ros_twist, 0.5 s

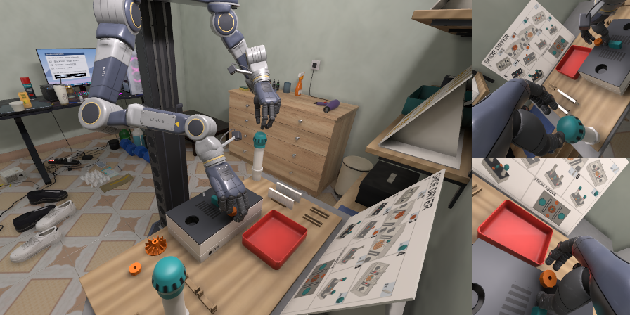R 541 -190 104, 0 1 -100, 100 -9 -1, 43, tips 15 18 124, 24 76 125, 6 76 125, -10 40 66, -22 39 60. L 411 89 251, 0 0 -100, -91 42 0, 36, tips 15 -21 125, 24 -72 125, 6 -72 126, -10 -41 66, -22 -39 59. Base. Camera 864 -536 529, -59 65 -48, 73 69 4

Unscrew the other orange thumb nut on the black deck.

right_twist: {linear: {x: 0.000, y: -0.001, z: 0.005}, angular: {x: -0.01, y: -0.01, z: 0.03}}
right_gripper: {position: 0.034}
right_thumb: {thumb_x: 0.001, thumb_y: 0.009, thumb_z: 0.000}
right_index: {index_x: 0.000, index_y: -0.010, index_z: 0.000}
right_middle: {middle_x: 0.002, middle_y: -0.010, middle_z: 0.000}
right_ring: {ring_x: 0.000, ring_y: 0.000, ring_z: 0.000}
right_little: {little_x: 0.000, little_y: 0.000, little_z: 0.000}
left_twist: {linear: {x: 0.000, y: 0.000, z: 0.000}, angular: {x: 0.00, y: 0.00, z: 0.00}}
left_gripper: {position: 0.035}
left_thumb: {thumb_x: 0.000, thumb_y: 0.000, thumb_z: 0.000}
left_index: {index_x: 0.000, index_y: 0.000, index_z: 0.000}
left_middle: {middle_x: 0.000, middle_y: 0.000, middle_z: 0.000}
left_ring: {ring_x: 0.000, ring_y: 0.000, ring_z: 0.000}
left_little: {little_x: 0.000, little_y: 0.000, little_z: 0.000}
cmd_vel: {linear: {x: 0.000, y: 0.000}, angular: {z: 0.000}}
